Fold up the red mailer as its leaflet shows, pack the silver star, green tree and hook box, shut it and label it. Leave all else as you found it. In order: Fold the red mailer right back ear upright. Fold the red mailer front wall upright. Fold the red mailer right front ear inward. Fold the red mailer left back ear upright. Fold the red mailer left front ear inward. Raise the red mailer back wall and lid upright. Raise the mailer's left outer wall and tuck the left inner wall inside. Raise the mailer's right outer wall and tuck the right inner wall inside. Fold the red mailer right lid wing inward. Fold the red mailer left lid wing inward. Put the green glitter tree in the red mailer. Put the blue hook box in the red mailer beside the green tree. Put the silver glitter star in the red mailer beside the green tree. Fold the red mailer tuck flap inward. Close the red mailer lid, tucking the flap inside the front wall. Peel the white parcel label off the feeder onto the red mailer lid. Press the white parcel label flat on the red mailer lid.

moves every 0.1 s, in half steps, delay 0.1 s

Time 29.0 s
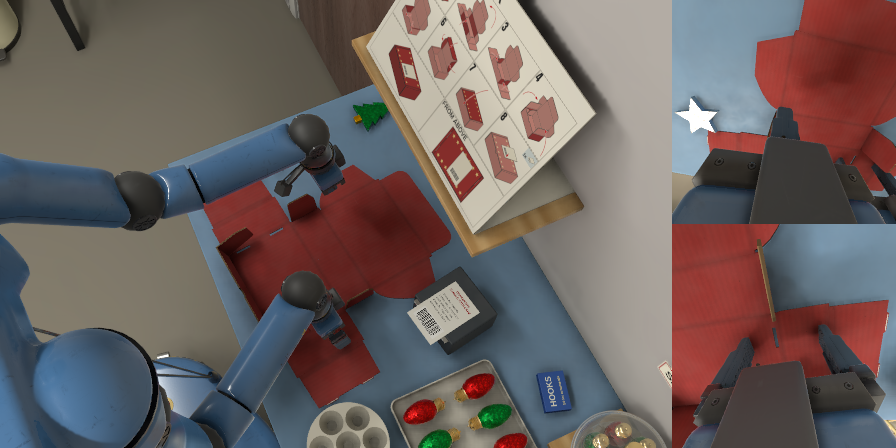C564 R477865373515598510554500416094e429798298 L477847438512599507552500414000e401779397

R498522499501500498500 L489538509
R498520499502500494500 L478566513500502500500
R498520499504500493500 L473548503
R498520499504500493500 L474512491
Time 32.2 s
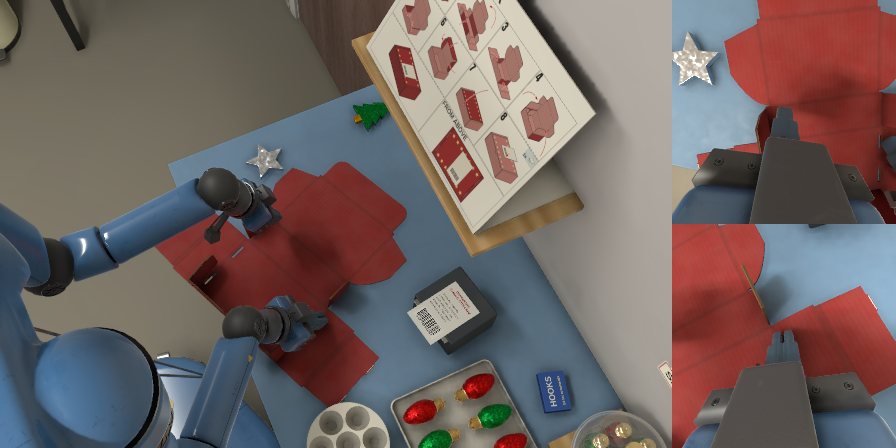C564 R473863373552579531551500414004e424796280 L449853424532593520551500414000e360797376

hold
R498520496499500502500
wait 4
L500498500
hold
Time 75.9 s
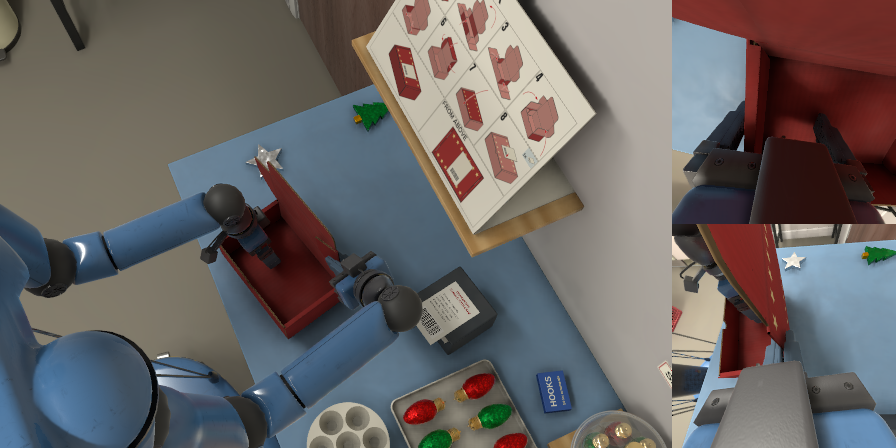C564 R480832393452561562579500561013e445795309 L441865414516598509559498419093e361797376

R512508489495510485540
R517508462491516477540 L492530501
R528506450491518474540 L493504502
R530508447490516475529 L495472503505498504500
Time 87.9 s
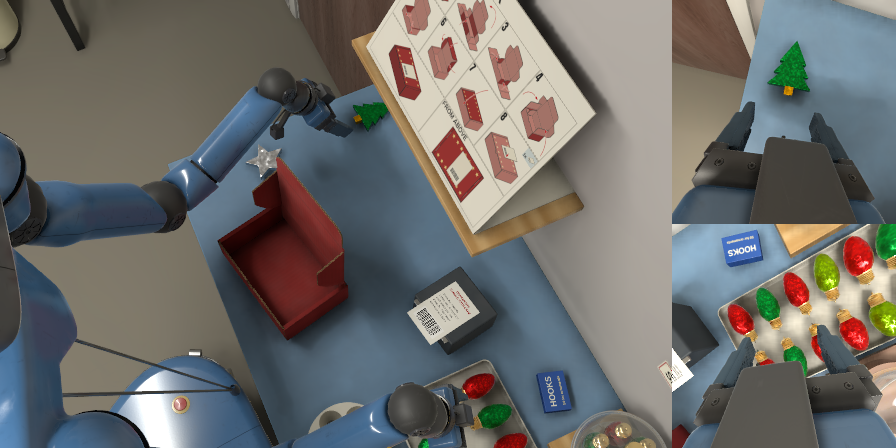C564 R539846318545589505512499401091e445830291 L481856487548584525546500411079e400818413

hold
hold
hold
R534504516 L529496515
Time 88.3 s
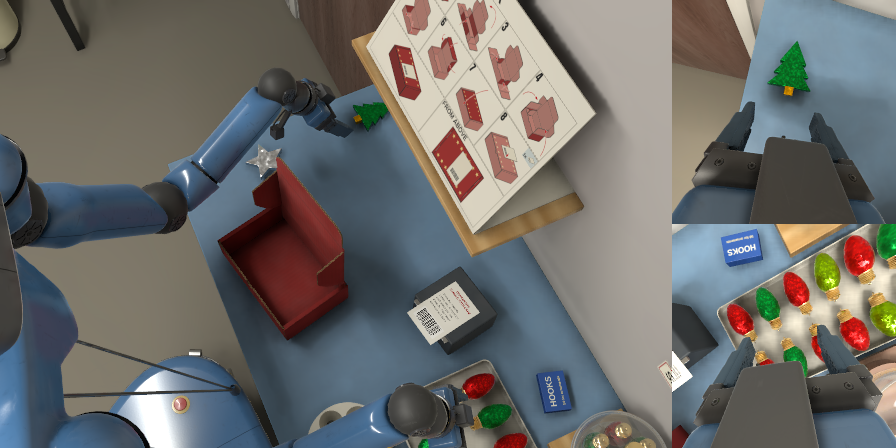C564 R539845318545589505512499401091e445829291 L481856487548584525546500411079e400818413

R568508532 L559492530498500499500
R582508539498498499500 L571502535
R582508539 L566516531
R578506538 L540512518
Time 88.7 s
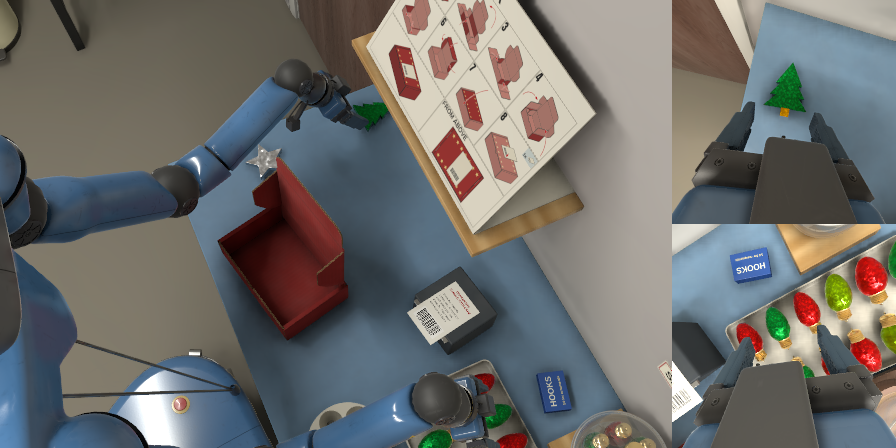C564 R553847325545589505513499401091e458823296 L494856493549584524546500411079e411807422

R576506537
R575510536
R575516536
R572530536503500500500
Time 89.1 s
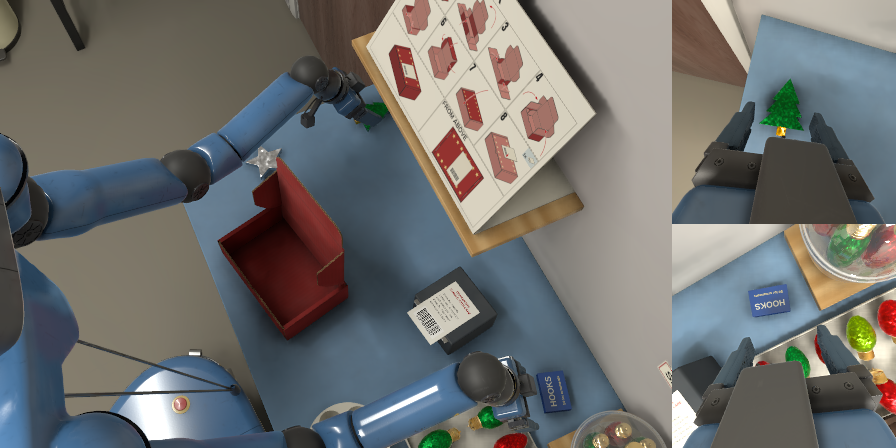C564 R570850333545589504513498401091e472813302 L497857494549584525546500411079e412805423

R565538532503502500500
R538524520
R510506506
hold
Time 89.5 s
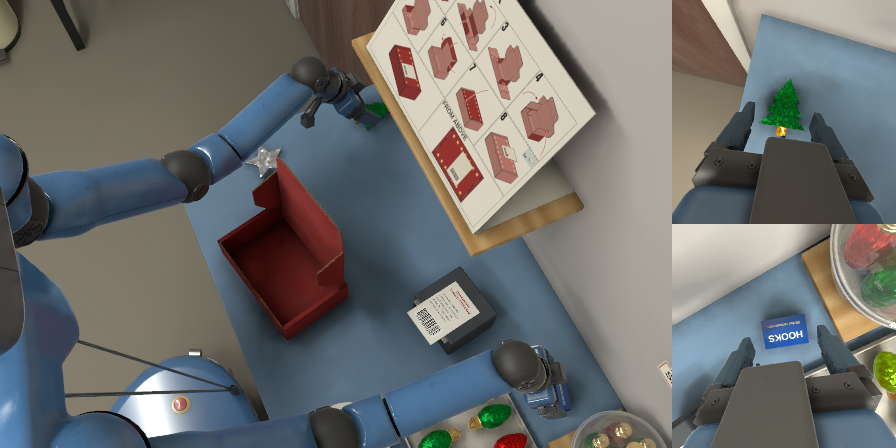C564 R581856338545589505512499401091e480805306 L497857494549584525546500411079e412805423

hold
hold
hold
R503500500
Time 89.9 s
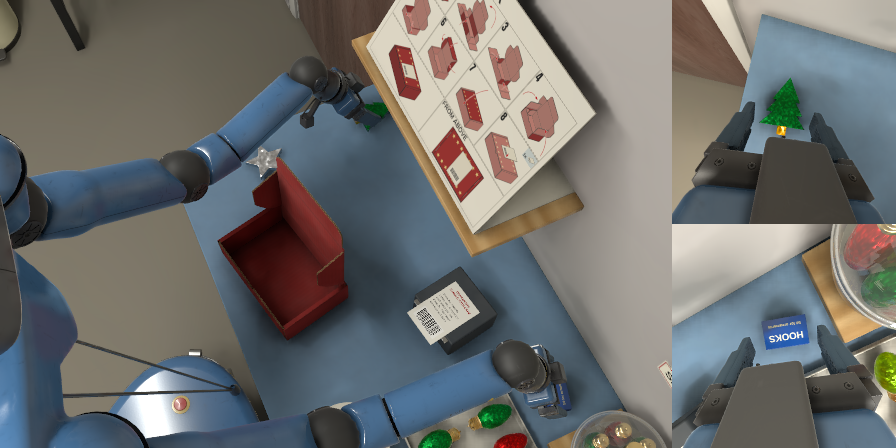C564 R581855338545589505512500401091e480805306 L497857494549584525546500411079e412805423

hold
hold
hold
R511514499502500501497 L513514503500502500497
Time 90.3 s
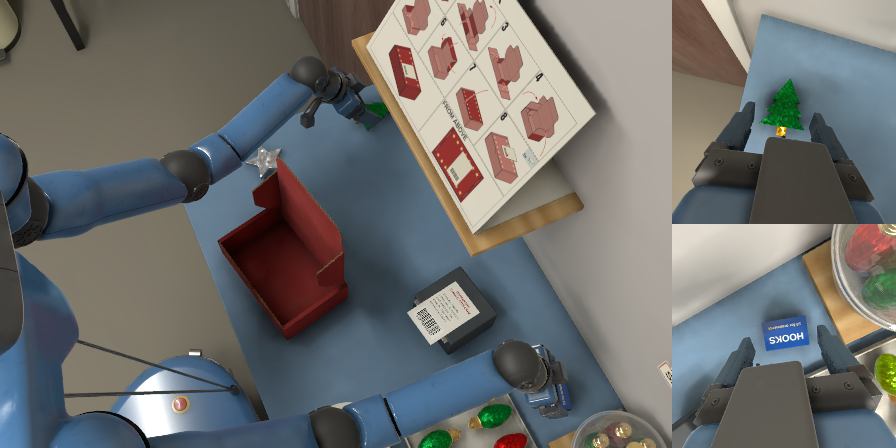C564 R581855338545589505512500401091e480805306 L497857494549584525546500411079e412805423

R523530501502502501496 L523528507
R518536500 L519532506
R507538498 L509530502
R501522498 L500516500500500500497
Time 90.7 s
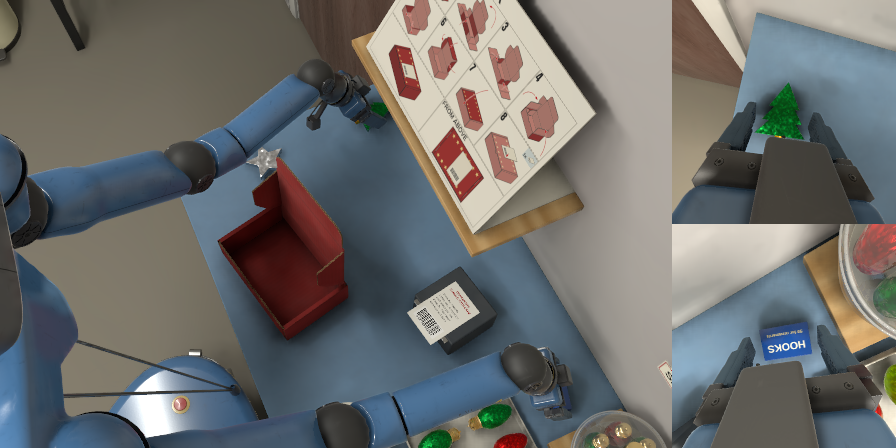C564 R585862338545589505511500401087e484800306 L501863495549584524545500411076e416800426

hold
R497498500 L497500500500500500497
R497500500500500500497
R500500500500500500496 L500498500500500500497
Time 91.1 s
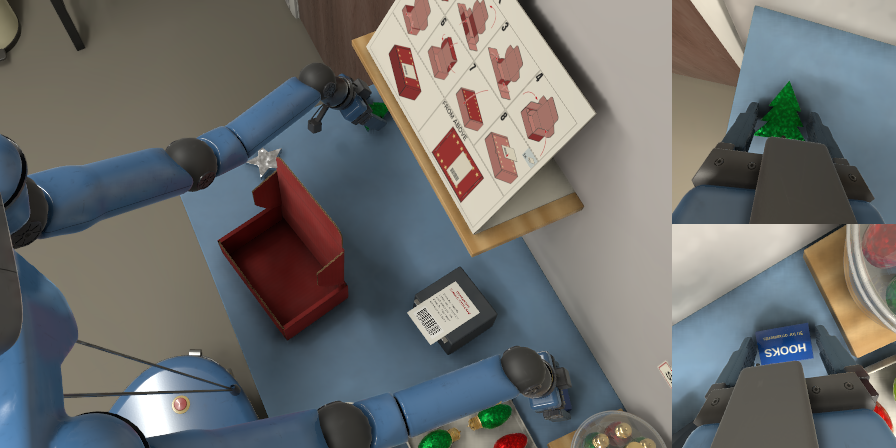C564 R584864338545589505511500401084e484800306 L500864495549584524545500411070e416799426

hold
R500500500500500500497 L500500500500500500497
hold
R500498500500500500497 L500498500501500498497
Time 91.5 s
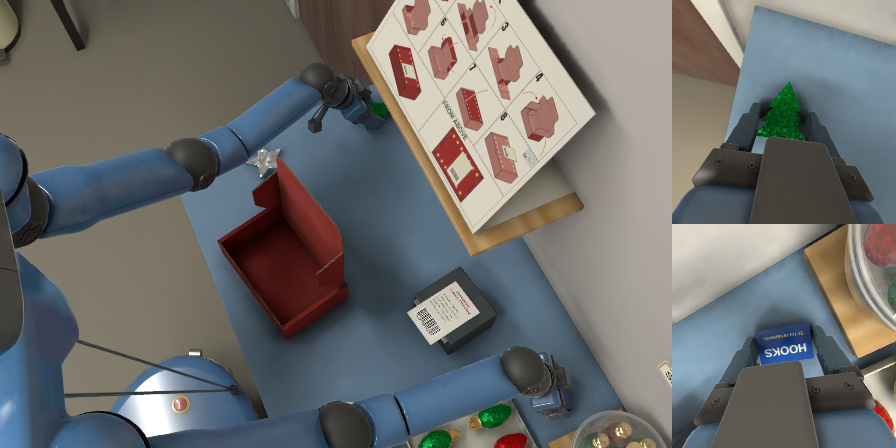C564 R585864338545589505511500401080e484800307 L500864495549584524545500411064e416799426

hold
R500500500500500500497 L498500499500500500497
L498500499
R498498499500500500497
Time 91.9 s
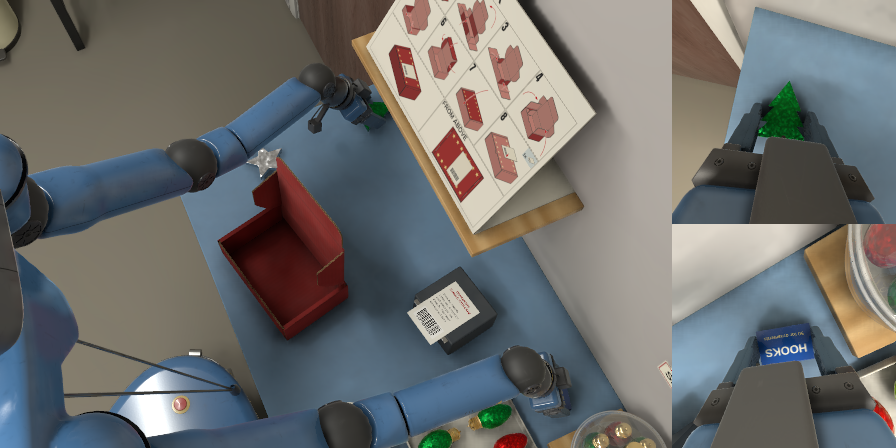C564 R585864338545589505511500401074e484800307 L500864495549584524545500411061e416800425

hold
hold
R497494500 L498494499
R490468499 L491472495
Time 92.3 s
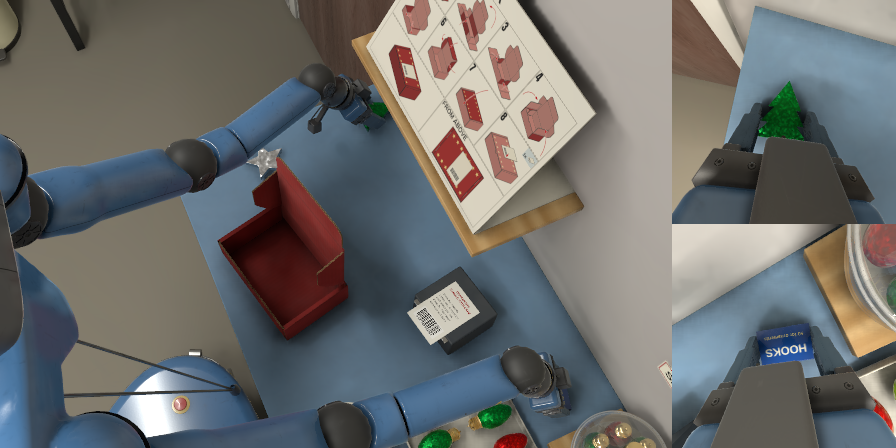C564 R585864338545589505511500401072e484800306 L500864495549584524545500411061e416800425

R480442499 L481452491
R483456498 L482462493
R493484499 L493486496
hold
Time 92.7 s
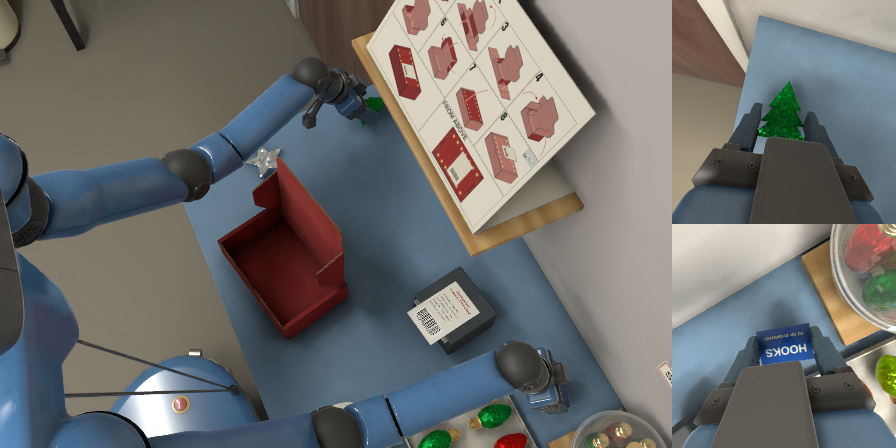C564 R581855338545589505511500401072e481804306 L497857494549584524545500411061e412805423

hold
hold
hold
R497496497 L500496500
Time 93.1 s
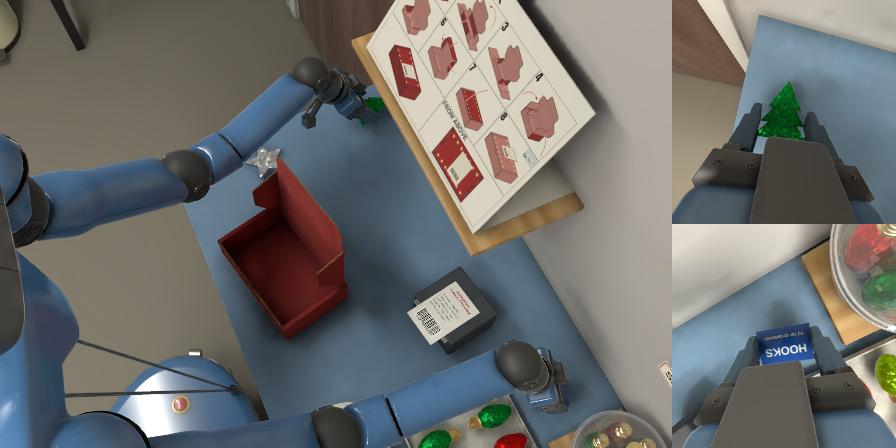C564 R582856338545589505511500401072e481804306 L498857494549584524545500411061e412805423

R497496497 L500496500
R498498499
hold
hold
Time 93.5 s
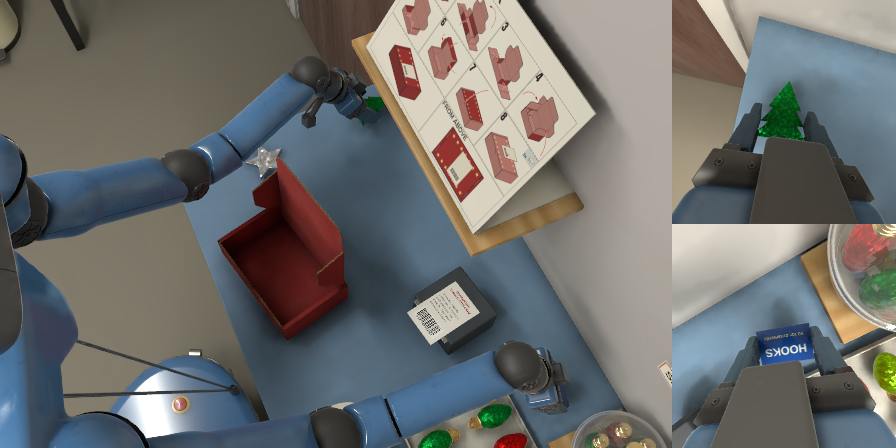C564 R581855338545589505511500401072e481804305 L498857494549584524545500411061e413805423

hold
R467476501 L467486480500498500500
R436454500500504500500 L436474458
R418452497498506499500 L420470449500496500500
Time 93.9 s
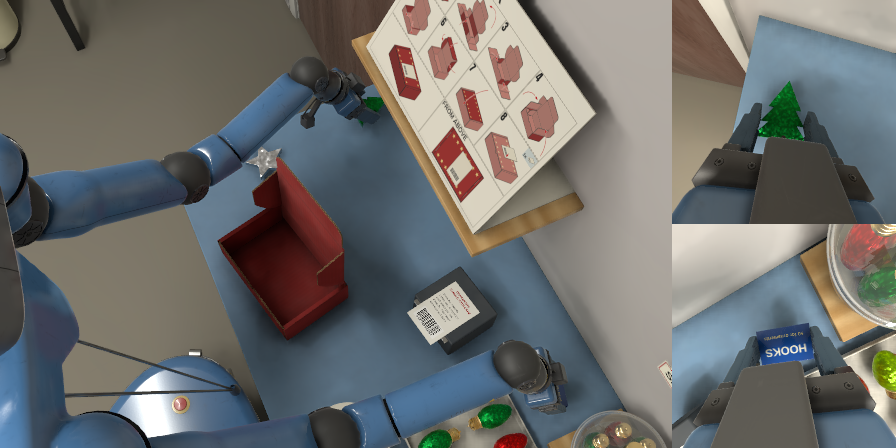C564 R577852338545589505511500401072e475810305 L493855491548584525546500411061e407812418

R408458497498506499500 L415470445500496500500
R403470498500506500500 L415478442500496500500
R402480503499504502500 L415484442500494500500
R400488506499504502500 L415490442
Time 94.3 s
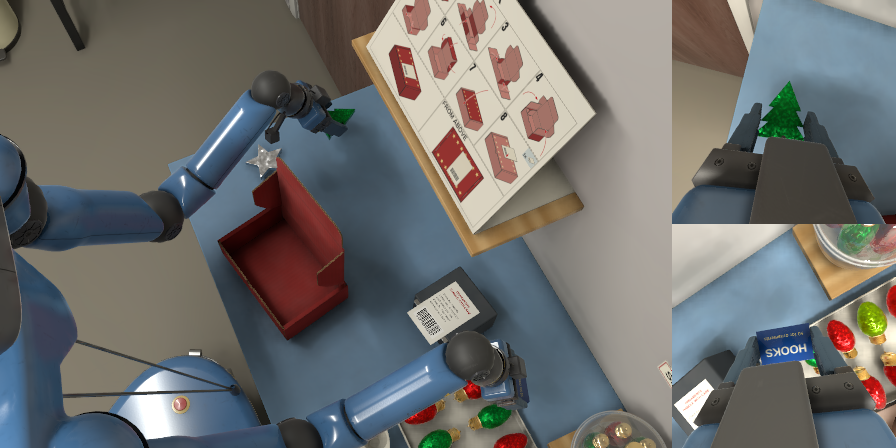C564 R557844338546589503506500400072e461820303 L475849479548584527548500413061e393824405

R398494507500506500500 L414494441500496500500
R399496510500506500500 L413496438500494500500
R398496514500506500500 L412498437
R398500517499506502500 L415504437499496502500
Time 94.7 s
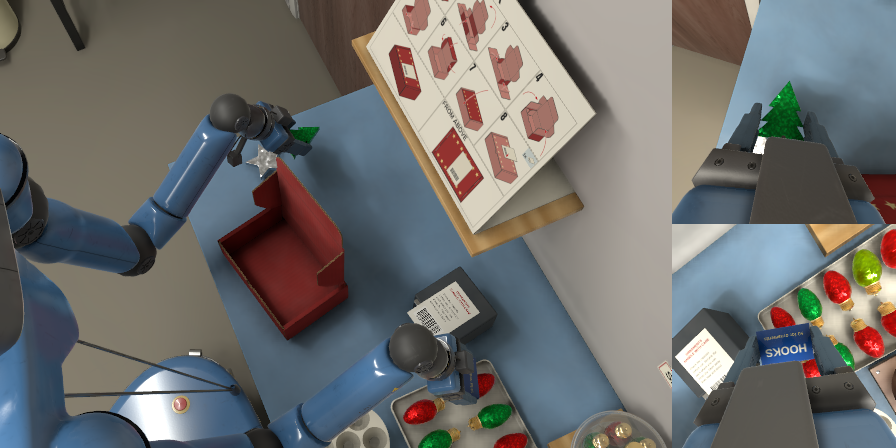C564 R534842340546589501502500400072e446827300 L456848466547583529552500414061e379832391

R399506521499506502500 L417508436499494502500
R403512527 L420514433499494502500
R406518529502504501500 L424520429500496500500
R407526531502506501500 L429528426500496500500
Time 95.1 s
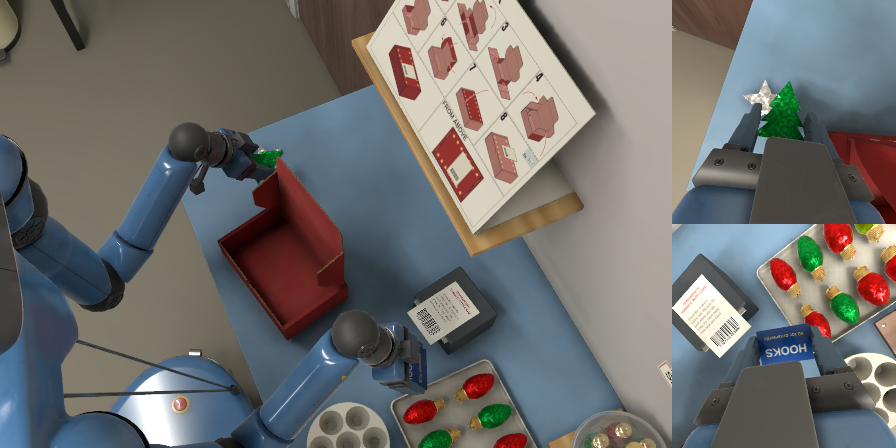C564 R512844345546589499499500400072e434831297 L438850451546584530555500416061e364834373

R409532532500506500500 L434532427500494500500
R438524523 L455522451
R477510509 L483508480
L500504497499500502500
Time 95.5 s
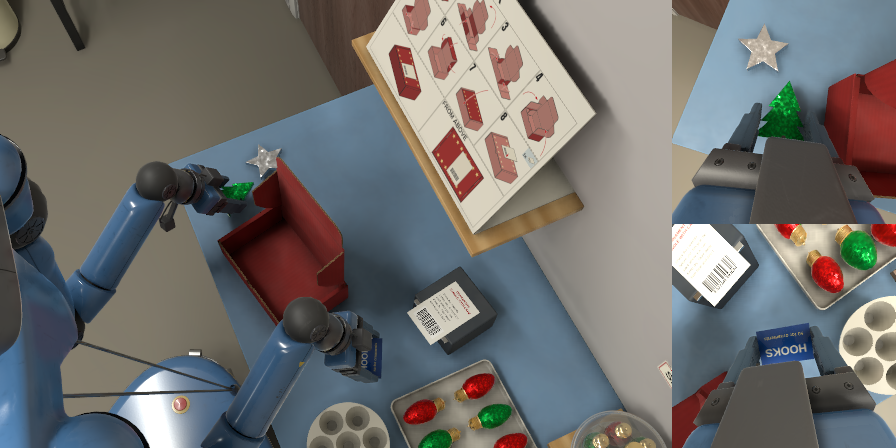C564 R496849351546589498495500400072e427832294 L425856438545583532557500418061e353831359

L503502503
hold
hold
hold
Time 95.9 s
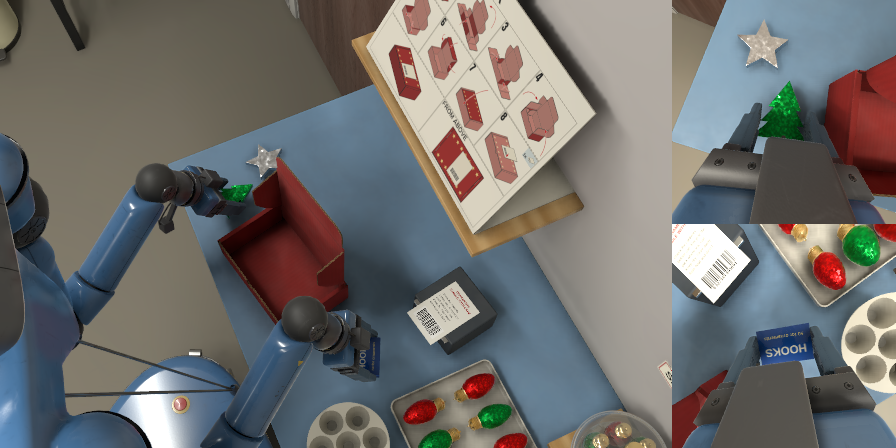C564 R497849351546589498495500400072e427832294 L426856438544584531557500418061e353832359

hold
L500500500
hold
hold
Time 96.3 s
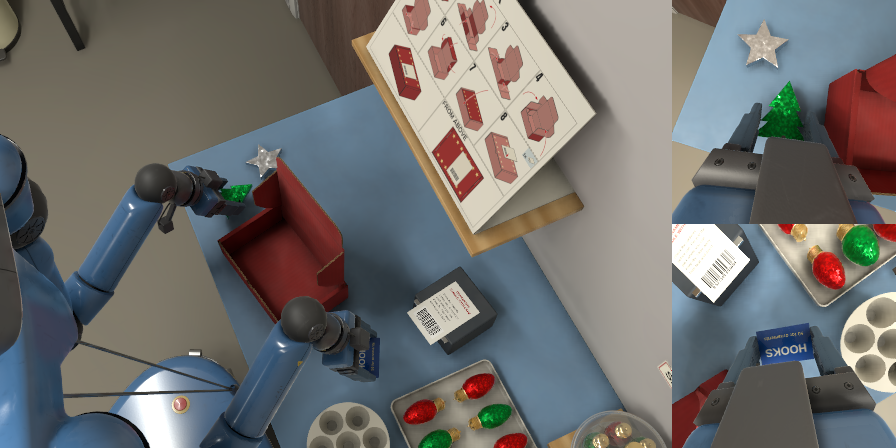C564 R497849351546589498495500400072e427832294 L426856438545584531557500418061e353832359

hold
R500496500 L498498499
R500488500e502490501 L500490500e500490500
R500476500e500476500 L500474500e500476500
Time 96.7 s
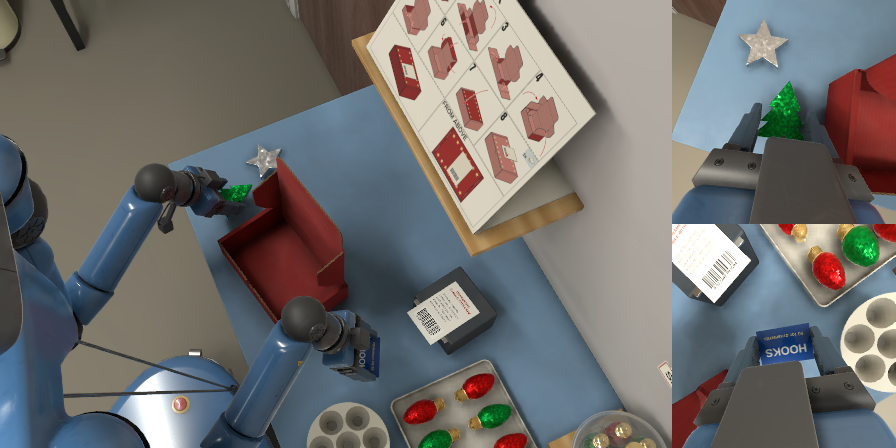C564 R497848351546589498496500400072e428832294 L426855438545584531557500418061e353831359

R500462500e502464501 L500460500e500464500
R498450499e503460503 L498452499e502460501
R498452499e503458503 L500452500e502460501
R500456500e502458501 L500456500e502460501
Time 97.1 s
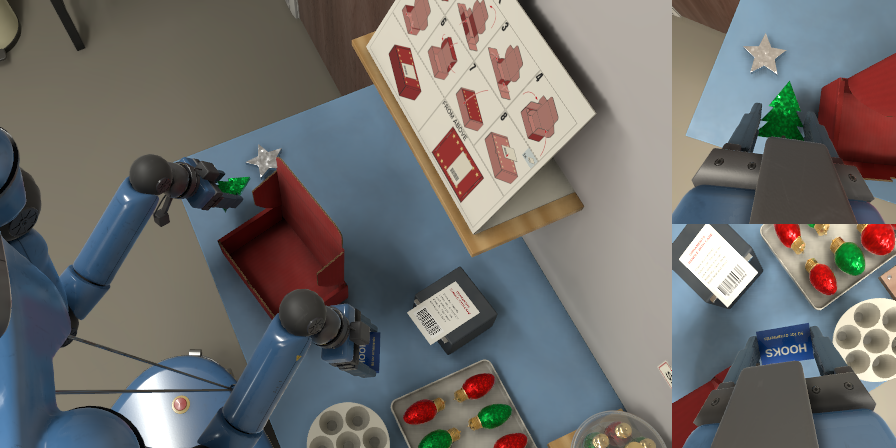C564 R497838351546589498495500400072e428823295 L426845438545584531557500418061e354823360

R500460500e502460501 L500460500e500460500
R500460500e502460501 L500460500e500460500
R500460500e500460500 L500460500e500460500
R500460500e500460500 L500460500e500460500
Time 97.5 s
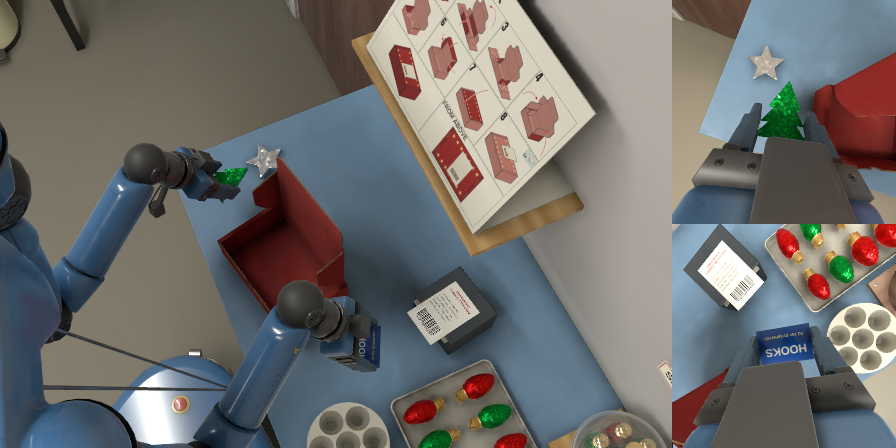C564 R497829351546589498495500400072e428814295 L426836438545584531557500418061e354814360

R500460500e500460500 L500462500e498460499
R500466500e498460499 L500466500e498460496
R500476500e497464495 L498476499e497462495
hold
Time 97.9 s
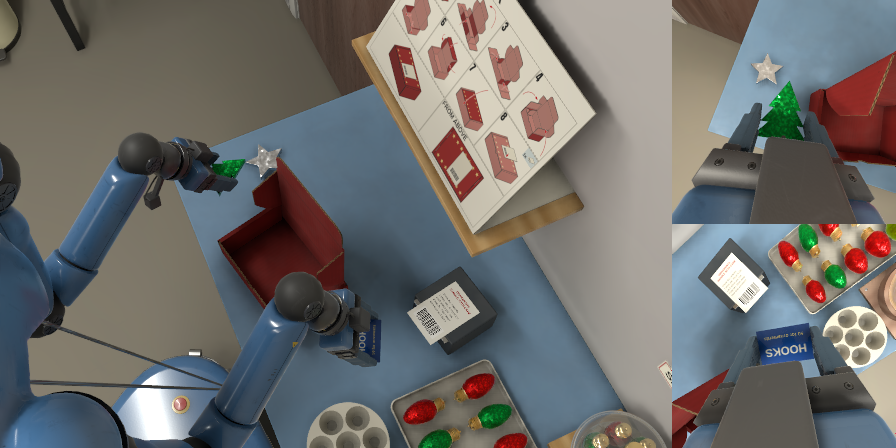C564 R497822351546589498495500400072e428805294 L426829438545584531557500418061e353805359

hold
hold
hold
hold
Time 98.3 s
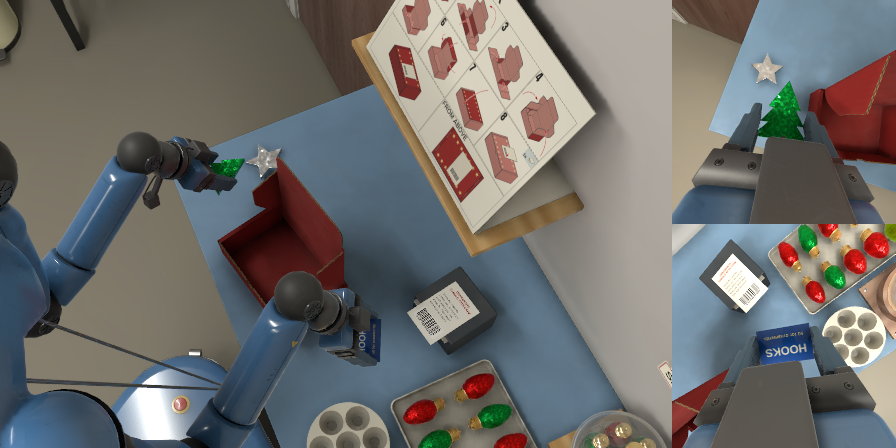C564 R497822351546589498496500400072e427805294 L425829438545584531557500418061e353804359

L503510457497500503500
L504524416496500505500
L506528402496498505500
L513526405
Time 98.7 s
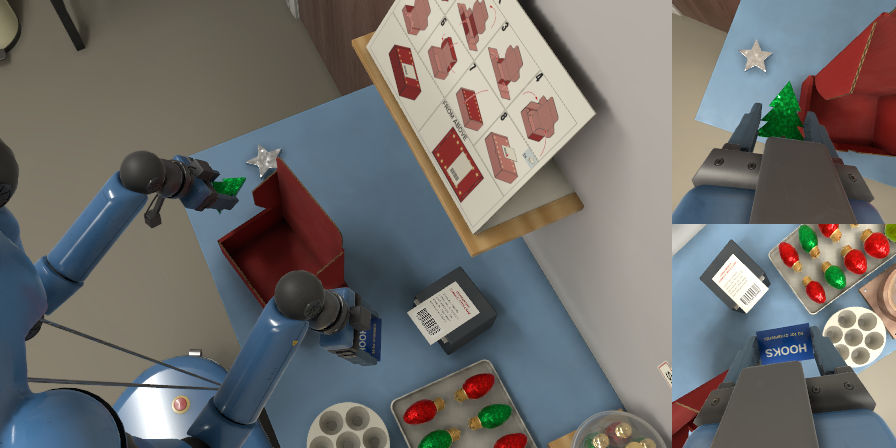C564 R497822351546589498495500400072e428805294 L426833424542586530558500419061e343801356

L532528417
L553532430498500499500
L573534452500500497500
L584536470501500496500
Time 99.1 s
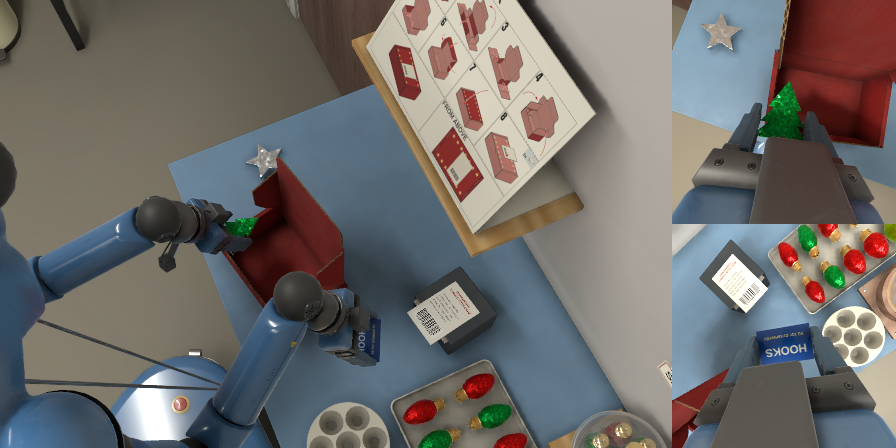C564 R497822351546589498495500400072e428805294 L440841408542585530559500419061e337802366

L577546466501498496500
L559558456503498497500
L536564449
L516566451501498498500
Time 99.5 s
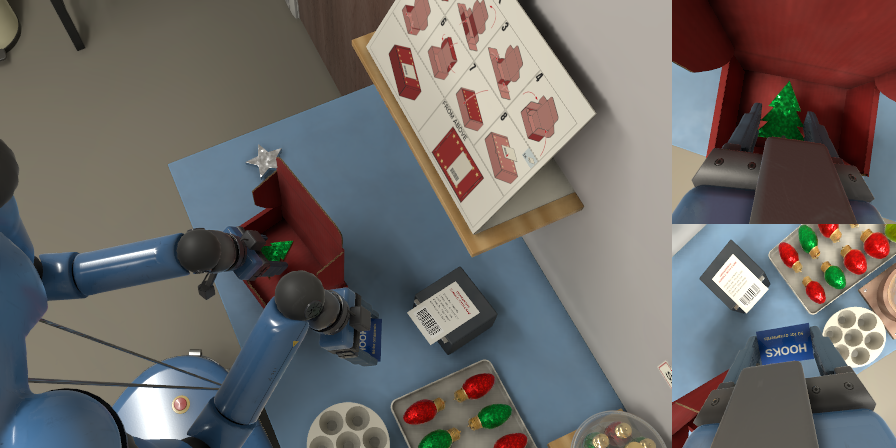C564 R497822351546589498495500400072e428805294 L451852399543584532560500420061e345804374

L506560468
L502548491498500499508
L502528501
hold
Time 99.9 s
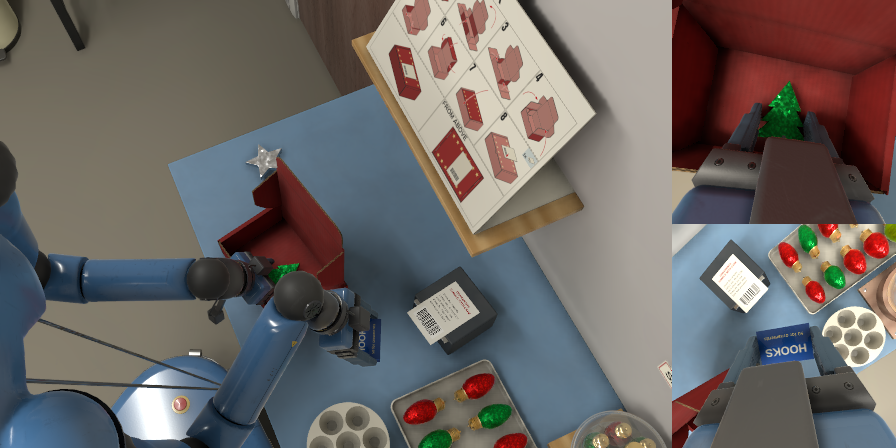C564 R497822351546589498496500400072e428805294 L452863395544584533560500420061e347805375

L498500499
hold
hold
hold
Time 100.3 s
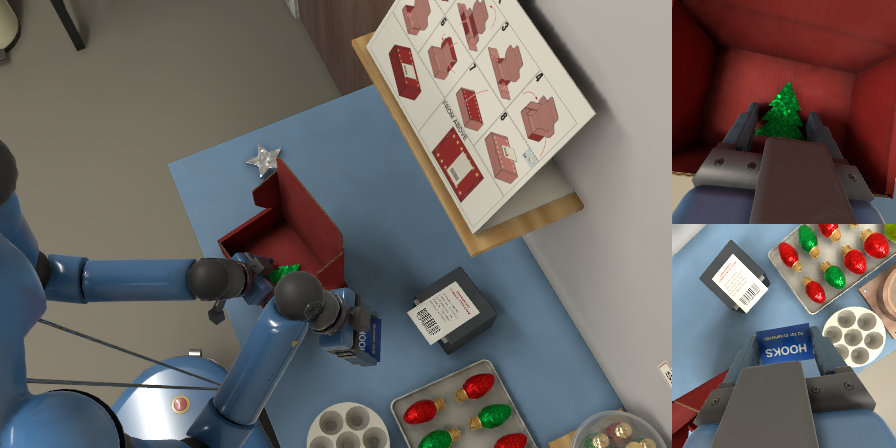C564 R497822351546589498495500400072e428805294 L452863395544584533560500420069e347805375

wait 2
L493466502
R493502502500502500500 L483434507499500502500
R458510514499508504500 L469424526496498505500
R425522528496512507500 L454426547496496507500
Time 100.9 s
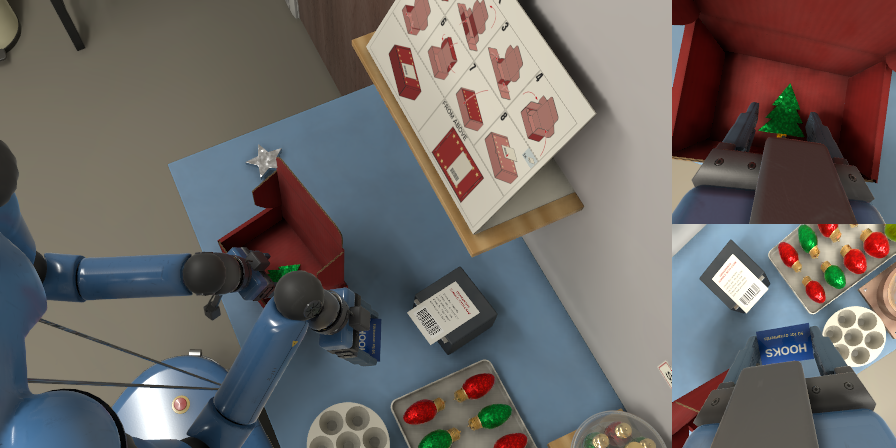C564 R495822351545589497494500400072e427805294 L449854397543584532560499420069e343804374

R412528535496514507500 L444438562496496507500
R412532535498514506500 L438452571495496506497
R415538535499514504500 L439472580496496507496
R420542537500514503500 L445490585496496507500
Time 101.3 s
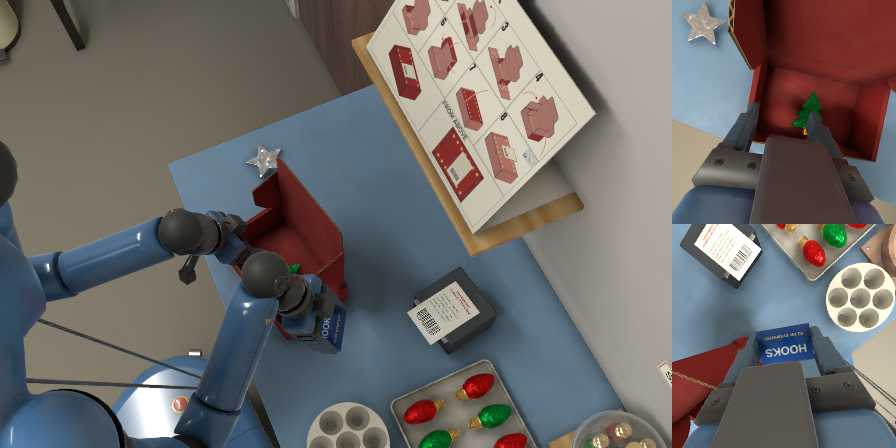C564 R476829359541591490483497401072e424805296 L436841411538588530563499422069e341802365

R433538550502514501500 L456504591496496507500
R442534567502514501500 L472514597498496506500
R459532581503514500500 L492524601498496506500
R478532587503514497500 L509532600495496506500
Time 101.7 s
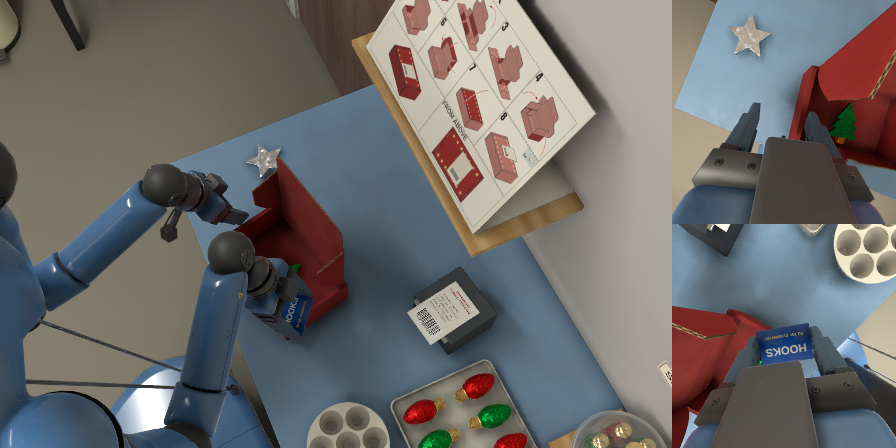C564 R461838374539591486471498404072e423803306 L428843434532590528565500424065e353805363

R500546579501514496500 L519540594495496506500
R516562564501514496500 L526546589498496506500
R527572536503512497500 L527550585498496506500
R531576513503510497500 L527548576496496505500
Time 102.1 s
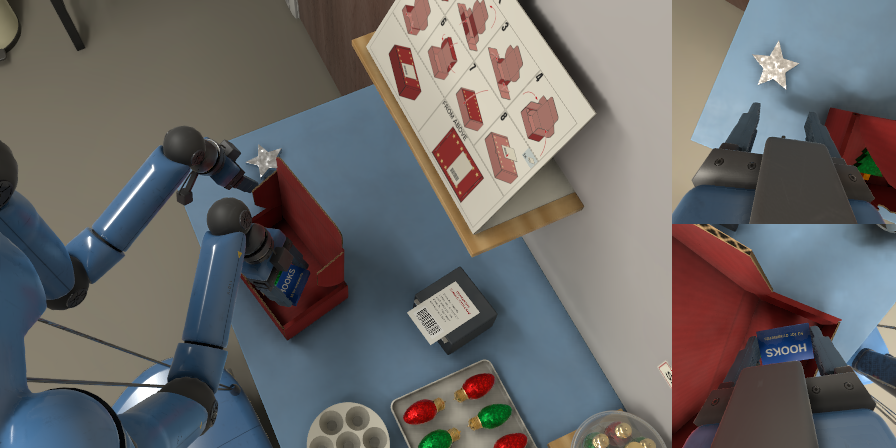C564 R462849388541590482462499408072e425798320 L433852452528593525566500425065e368806378

R523568501 L517528544
R510550498501502498508 L507508514
R503526497
R500508497
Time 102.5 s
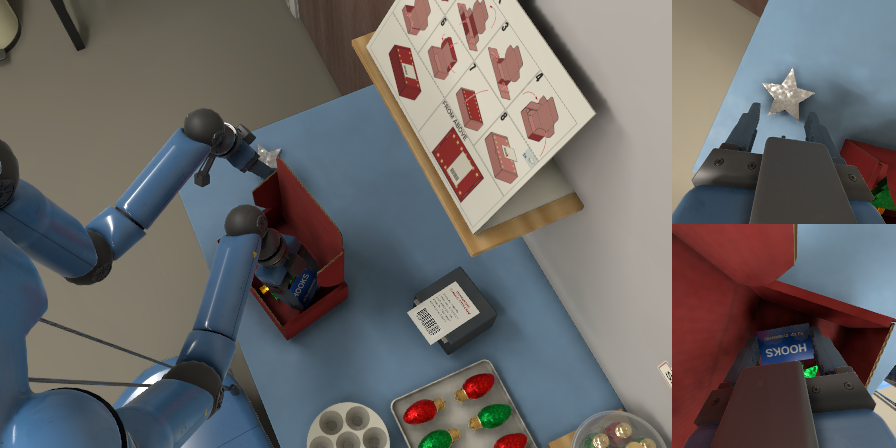C564 R466863388541589481458500409072e426796322 L436858461527593524567500426065e372806383

hold
hold
L500500500
hold
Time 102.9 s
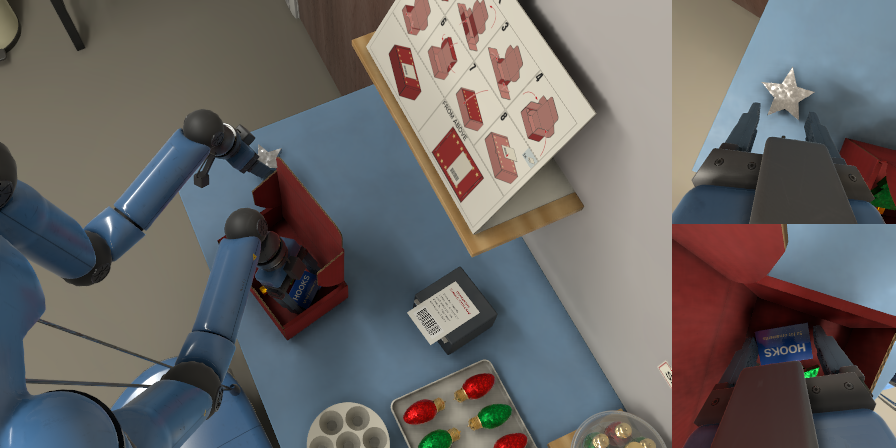C564 R466863388541589481458500409080e426797322 L436858460527593524567500426065e371806383

hold
hold
R496470502500496503500 L512514508500500500497
R490442505500488503500 L521528516500500500496
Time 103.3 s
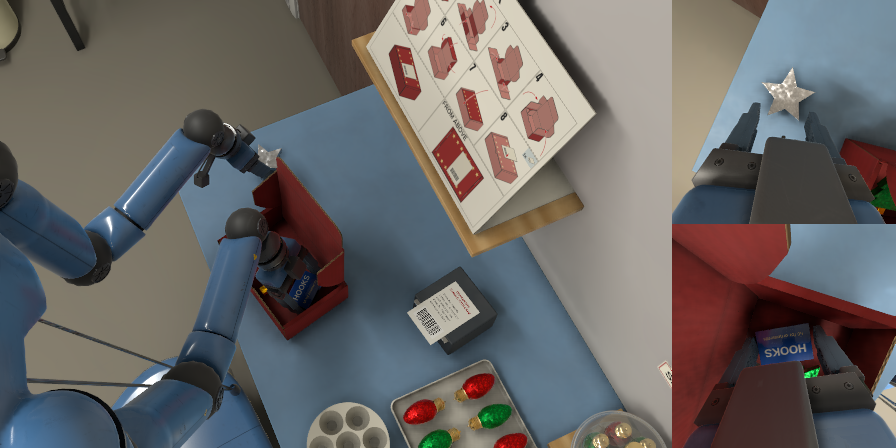C564 R466862388541589481458500409080e426797321 L436858461527593524567500426065e372806384

R489446506499470504500 L518530513
R486460504498452509500 L506528505
R486466501498446509500 L500516500500500500497
R488466495498444509504
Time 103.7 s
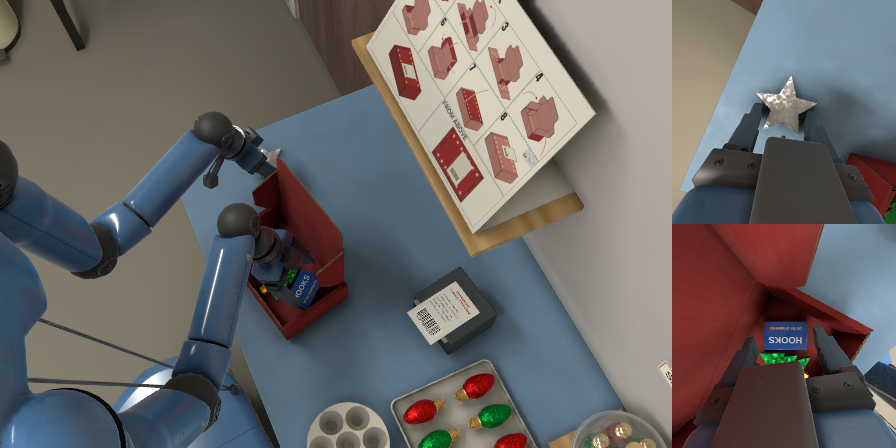C564 R463851389540591492485498401080e424800314 L439865463527593524567500426058e374806386

R494470489498444509500 L498500499500500500497
R496474486498446509500 L500500500
R499478480499446507500 L500500500500500500497
R501482474499444507500
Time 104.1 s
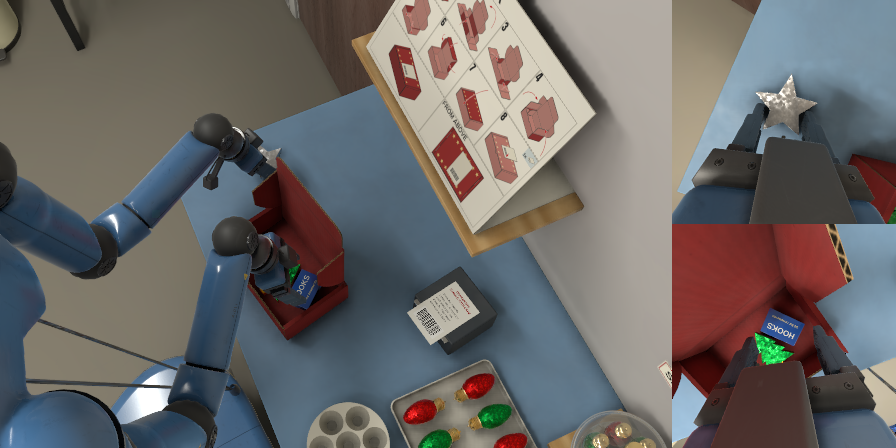C564 R461845387534594507527497404084e424803304 L439865463527593524567500426052e374806386

R502486470498444506500 L500500500500500500497
R503490469499444504500
R506494468502444504500 L500500500500500500497
R511496469502444504500
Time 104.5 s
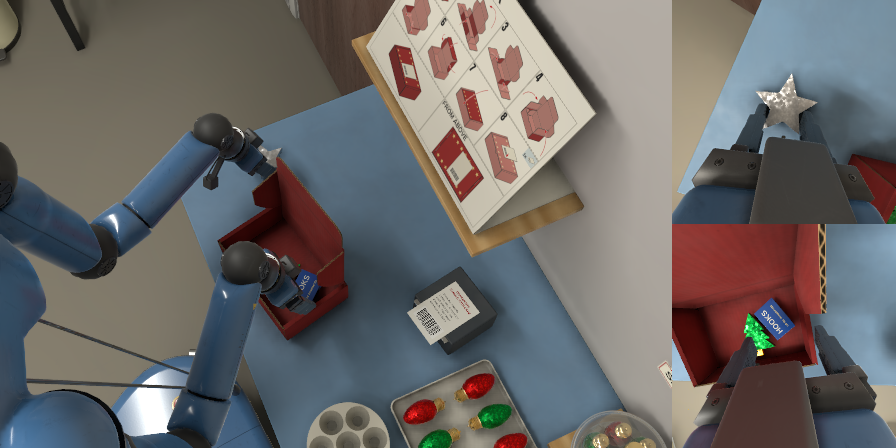C564 R462842380524595520565499424084e423806293 L439865463527593524567500426049e374806386

R514498472502444504500
R514500475503444503500 L500500500500500500496
R515500476504444501500 L500500500500500500508
R517500478504444501500
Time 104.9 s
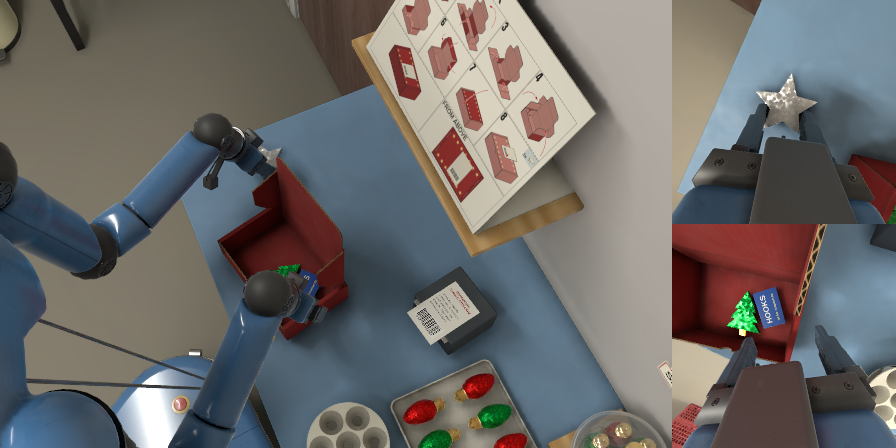C564 R465841373509595531593503464084e422806288 L439865463527593524567500426049e374806386

R518500479504444501500
R518502479506444500500 L498496499
R521502479508444499500 L491472492
R521500479508444499500 L486452485
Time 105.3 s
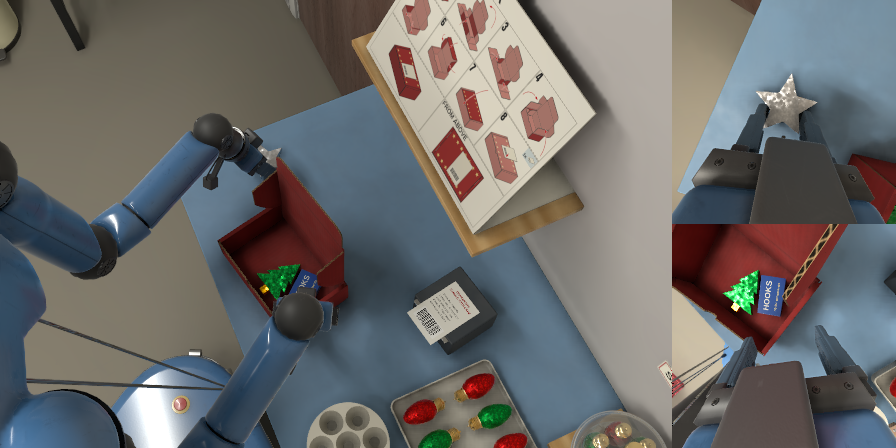C564 R469842369495593536600504502084e423806287 L439863462527593524567500426049e373806385

R520498477508444499500 L489464488
R519500474508446499500
R521500476510446498500
R518500479510448498500
